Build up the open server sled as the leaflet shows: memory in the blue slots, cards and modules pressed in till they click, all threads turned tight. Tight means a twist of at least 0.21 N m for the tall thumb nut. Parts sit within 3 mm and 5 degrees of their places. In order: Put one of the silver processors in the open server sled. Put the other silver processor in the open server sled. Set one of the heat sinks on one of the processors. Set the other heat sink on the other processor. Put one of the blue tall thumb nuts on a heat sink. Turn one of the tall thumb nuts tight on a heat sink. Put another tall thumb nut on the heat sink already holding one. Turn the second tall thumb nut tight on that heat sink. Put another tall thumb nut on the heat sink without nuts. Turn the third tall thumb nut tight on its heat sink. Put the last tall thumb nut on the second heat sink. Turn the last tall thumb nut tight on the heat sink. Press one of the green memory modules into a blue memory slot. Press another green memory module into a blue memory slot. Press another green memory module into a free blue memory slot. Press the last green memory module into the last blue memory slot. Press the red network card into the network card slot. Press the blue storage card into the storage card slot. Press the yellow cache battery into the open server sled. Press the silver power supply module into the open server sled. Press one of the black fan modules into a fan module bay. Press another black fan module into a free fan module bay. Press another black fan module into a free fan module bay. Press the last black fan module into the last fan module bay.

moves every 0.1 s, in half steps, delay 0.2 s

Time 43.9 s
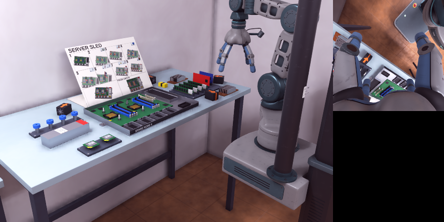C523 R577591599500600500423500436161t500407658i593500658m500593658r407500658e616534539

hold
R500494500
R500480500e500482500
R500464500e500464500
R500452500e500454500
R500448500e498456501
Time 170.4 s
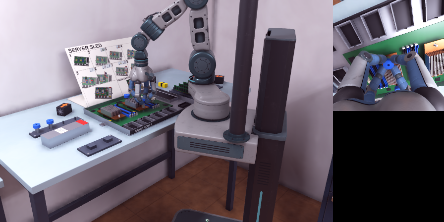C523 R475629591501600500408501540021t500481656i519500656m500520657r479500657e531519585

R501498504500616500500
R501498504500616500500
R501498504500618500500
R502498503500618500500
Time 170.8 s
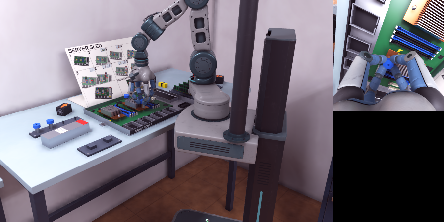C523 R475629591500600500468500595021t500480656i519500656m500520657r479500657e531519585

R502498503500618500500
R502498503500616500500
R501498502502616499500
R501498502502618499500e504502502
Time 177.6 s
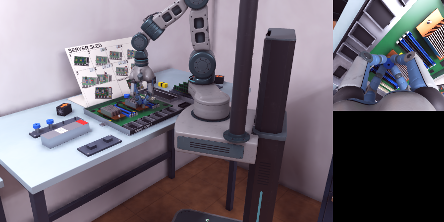C523 R475629591501600500437500578021t500481657i520500658m500521657r480500657e531519585

R501498504500618500500i483501491r516501492
R501498504500618500500i483501491r516501492
R501498504500618500500i484501492r516501493
R501498504500616500500i483501491r516501492
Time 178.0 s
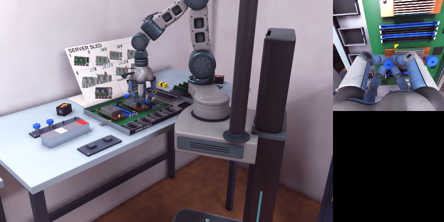C523 R475629591500600500516500599021t500481657i520500658m500521657r480500658e531519585

R502498503500616500500i484501491r516501492
R502498503502618499500i484501491r516501492
R502498503502606499500i484501491m501484492r516502492
R501498502502566499500i484502492m501484492r516502492
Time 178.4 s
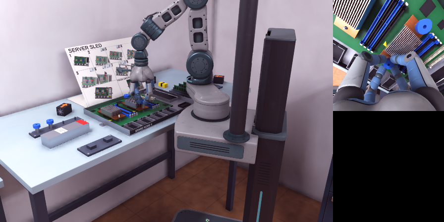C523 R475629591500600499584500555021t500481657i519500657m500521657r480500658e531519585

Ri484502492m501484492r516502492
Ri484502492m501484493r516502492
R501498502500500500500i484502492m501484492r516502492
Ri484502492m501484492r516502492
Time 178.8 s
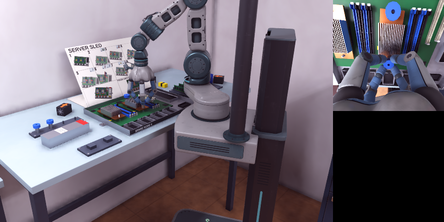C523 R475629591500600500600500507021t500481657i519500657m500521657r480500658e530518584

Ri484502493m501485493r515502493
Rt500504499i492501497m500492497r507501497
Rt500499500i501500500m500501500r499500500
Rt500498500i502500500m500502500r498500500
Rt500496500i504500500m500504500r496500500
Rt500494499i506500499m500506499r494500499
Rt500494500m500504500
Ri504500500m500502500r497500500
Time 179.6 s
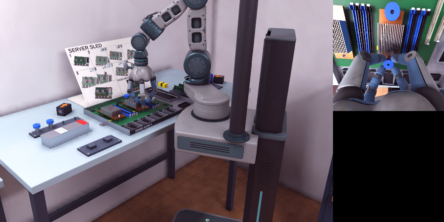C523 R475629591500600500600500507028t500478657i522500658m500524658r476500658e530518584

Rt500499501
R500500500500470500500
R500500500500426500500r501500500
R500500500500394500500
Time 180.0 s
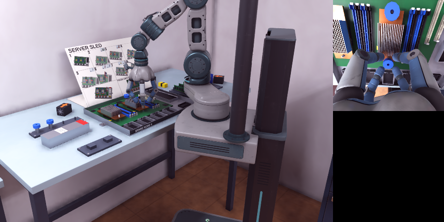C523 R475629592500600500600500509036t500473657i527500657m500527658r472500658e530518584

R500500500500384500500
R500500500500382500500
R500500500500384500500
R502500499500384500500
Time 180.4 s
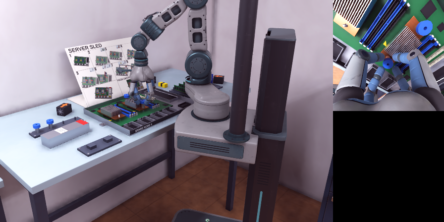C523 R475629592501600500567499574035t500473658i527500657m500527658r473500658e531519584

R500500500500382500500
R500500500499382498500
R500500500499382498500
R500500500500384500500
